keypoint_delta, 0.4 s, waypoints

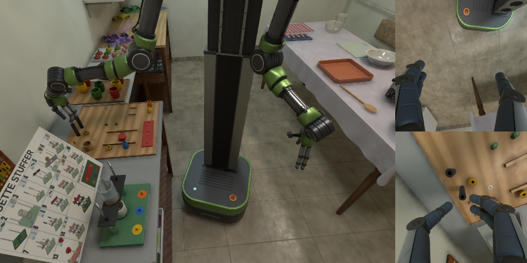R -642 678 792, 0 100 0, 96 0 -28, 31, tips 0 -25 145, 12 24 147, -12 24 146. L 456 785 639, 0 100 0, 26 0 97, 126, tips 0 75 145, 12 -74 147, -12 -74 147. Base. Camera 809, -1 70 71, 100 2 0

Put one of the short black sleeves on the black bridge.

R502545500503499498494500501t500500500i500500500m500500501 L500500500500500500500500500 B500500500
